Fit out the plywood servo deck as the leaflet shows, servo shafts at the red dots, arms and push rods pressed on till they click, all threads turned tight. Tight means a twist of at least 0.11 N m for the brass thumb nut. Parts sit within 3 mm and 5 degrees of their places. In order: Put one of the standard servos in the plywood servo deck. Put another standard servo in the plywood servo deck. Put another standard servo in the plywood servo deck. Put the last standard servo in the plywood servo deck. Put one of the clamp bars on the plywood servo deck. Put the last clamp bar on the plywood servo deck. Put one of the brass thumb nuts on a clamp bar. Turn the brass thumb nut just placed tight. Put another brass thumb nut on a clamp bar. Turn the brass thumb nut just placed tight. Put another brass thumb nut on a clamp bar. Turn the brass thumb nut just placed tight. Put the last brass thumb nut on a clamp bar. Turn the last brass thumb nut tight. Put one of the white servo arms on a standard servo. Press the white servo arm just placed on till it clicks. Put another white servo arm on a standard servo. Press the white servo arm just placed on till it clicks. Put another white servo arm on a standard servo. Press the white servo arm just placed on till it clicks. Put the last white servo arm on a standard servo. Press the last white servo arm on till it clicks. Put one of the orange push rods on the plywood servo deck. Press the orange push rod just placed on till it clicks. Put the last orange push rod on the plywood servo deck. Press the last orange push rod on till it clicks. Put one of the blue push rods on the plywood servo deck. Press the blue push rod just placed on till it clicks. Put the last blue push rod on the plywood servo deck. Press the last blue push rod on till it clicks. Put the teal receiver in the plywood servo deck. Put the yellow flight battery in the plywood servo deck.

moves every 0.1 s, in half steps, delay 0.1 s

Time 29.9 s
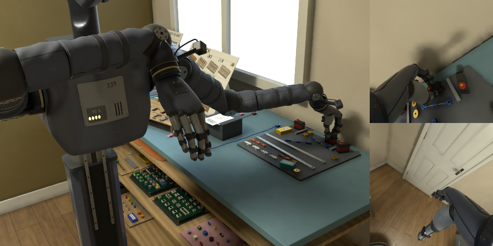C523 R504590447500600499551500414096t515488623i521606624m504606625r487607622l472604602e426542420 L638670614501600500416501446015t515468624i523437625m506437625r490460564l479461557e537624592

Ll500500498
Lr500500497l500500498
Li500505498m500505498r500500497l500500498
L500498500
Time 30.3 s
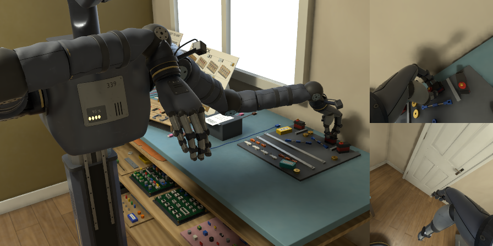C523 R503590447500600499551500414096t515488623i521606624m504606625r487607622l472604602e426542420 L638670614501600500416501446015t515469624i523438626m506438625r490460561l479461555e537624592

L500490500r500499497l500499498
L500476500
L500460500
L498446499
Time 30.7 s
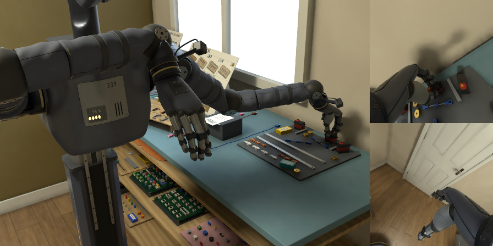C523 R504590447500600499551500414096t515488623i521606624m504606625r487607622l472604602e426542420 L638668614501600500416500446015t515468624i524438625m506438625r491459557l479460552e537624593

L491438504498498499500r499499499l500499499
L480434509500494500500
L463440519500488500500
L439450531500480500500r500498499l500499500e461508526
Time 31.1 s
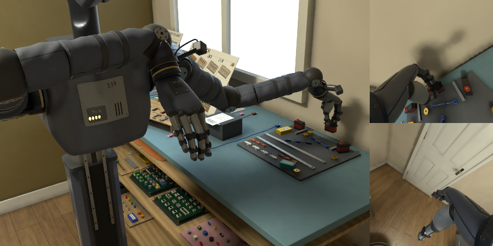C523 R504590447500600499551500414096t515488623i521606624m504606625r487607622l472604602e426542420 L636655615501600499417501444015t515468624i524438625m506438626r490459556l478459551e536622595

L416464542500474500500e444516527
L399472551499468502500e434524523
L390478555499464502500e433526518
L387480555499464502500e432524515
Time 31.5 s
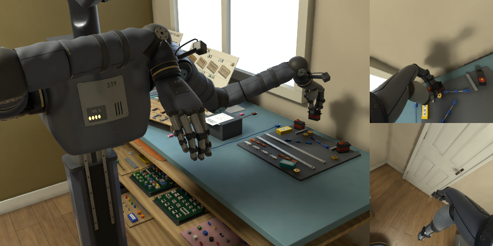C523 R504590447500600499551500414096t515488623i521606624m504606625r487607622l472604602e426542420 L620646623502600500429501430015t515468624i524438625m506438626r490457556l478458551e525625600

L389480556499464502500
L388480558501464503500
L386480557501464503500
L386480557499464502500
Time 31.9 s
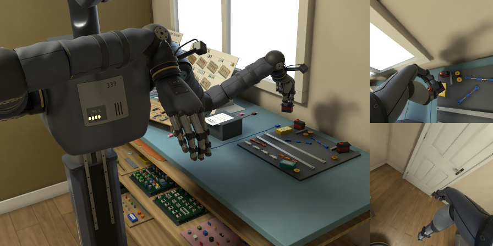C523 R504590447500600499551500414096t515488623i521606624m504606625r487607622l472604602e426542420 L596642635502600500449501414015t515468624i524438625m506438626r490457556l478458551e511630603

L387480555499464502500e441504509
L388480558499464502500e443500510
L388482558500464500500e445500506
L387488555501464503500e447502503
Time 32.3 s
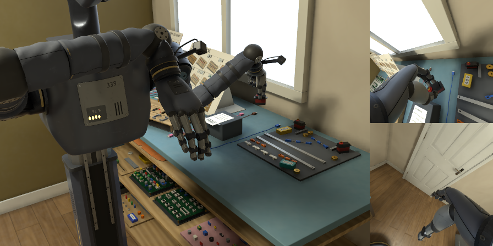C523 R504590447500600499551500414096t515488623i521606624m504606625r487607622l472604602e426542420 L572637647502600500474500403015t515468624i524438625m506438626r490457556l478458551e499631604

L387496555501464503500e446502500
L388504558499462502500e445502497
L389510556500464500500
L387516555500464500500
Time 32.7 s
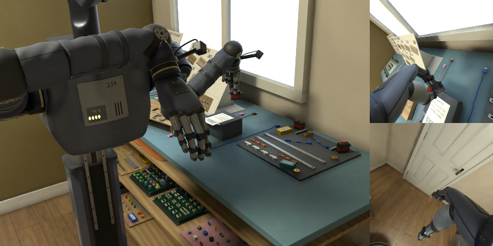C523 R503590447500600499551500414096t515488623i521606624m504606625r487607622l472604602e426542420 L548636660501600500501500400015t515468624i524438625m506438626r490457556l478458551e487632604

L387520555501464503500
L389520556501464503500
L389518556500464500500
L389518556500464500500
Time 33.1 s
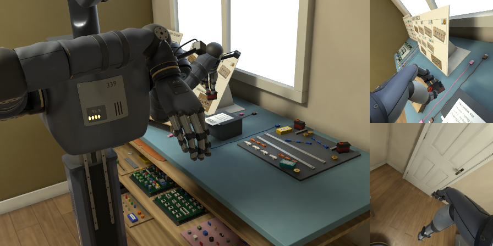C523 R503590447500600499551500414096t515488623i521606624m504606625r487607622l472604602e426542420 L524640672501600500527500404015t515468624i524438625m506438626r490457556l478458551e477633602

L389518556502464501500
L387520555501464503500i499506498m500506497
L390520555502464501500
L390520555502464501500
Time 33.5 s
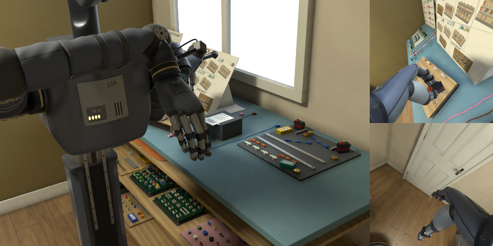C523 R503590447500600499551500414096t515488623i521606624m504606625r487607622l472604602e426542420 L499644684501600500552500414015t515468624i524438625m506438625r490457556l478458551e470630602

L400522549502468501500
L416526542502474501500
L440532529500480500500
L465538519502488501500
